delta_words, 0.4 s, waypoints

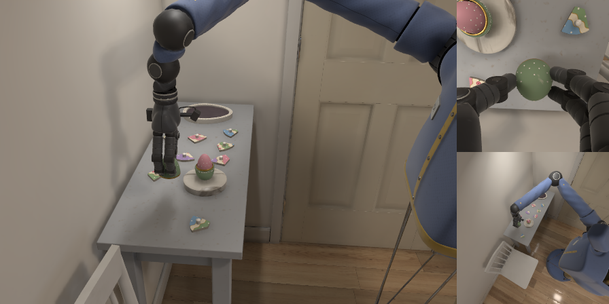R -153 566 927, -1 100 -1, -9 -1 -100, 42, tips 0 -33 177, 15 32 178, -15 32 178. Base. Camera 701, 0 50 87, 100 -1 0

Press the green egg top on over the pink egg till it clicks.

R right 89 up 23 away 98 tipaway 0 close 15t500515496i500487496m500487496 B500500500
